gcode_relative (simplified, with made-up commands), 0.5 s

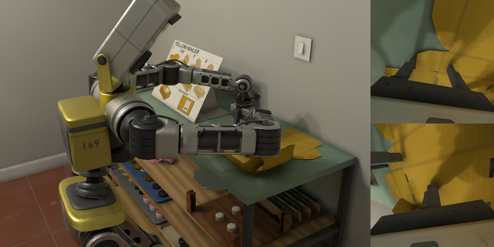R 497 8 16, 8 48 -87, 12 -87 -47, 0. L 569 138 19, 1 -7 -100, 13 -99 7, 77. Base. Camera -252 -1132 751, 37 83 -41, 91 -42 -3

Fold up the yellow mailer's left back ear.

T2 G91 G1 X2.1 Y-13.5 Z30.4 A-0.3 B0.0 C0.0 S76.0
